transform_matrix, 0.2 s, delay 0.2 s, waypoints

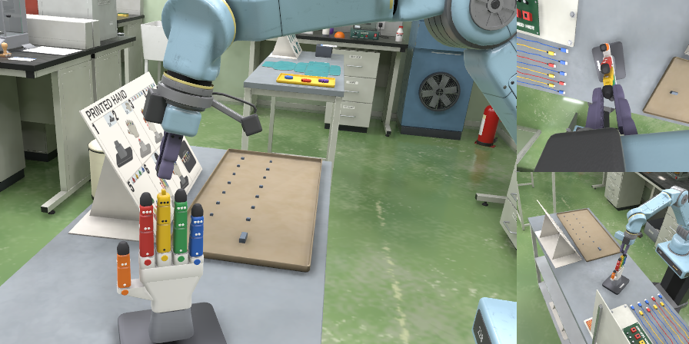R 676 136 1186, 21 12 -97, 48 -88 0, 14. Base. Camera 458 721 1430, 15 -92 -37, -98 -19 7
matrix: 0.852 0.479 0.211 0.676 0.464 -0.878 0.119 0.136 0.242 -0.004 -0.970 1.186; gripper: 0.014
base: 0.000 0.000 0.000

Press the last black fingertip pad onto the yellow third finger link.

matrix: 0.852 0.479 0.211 0.676 0.464 -0.878 0.119 0.136 0.242 -0.004 -0.970 1.168; gripper: 0.000
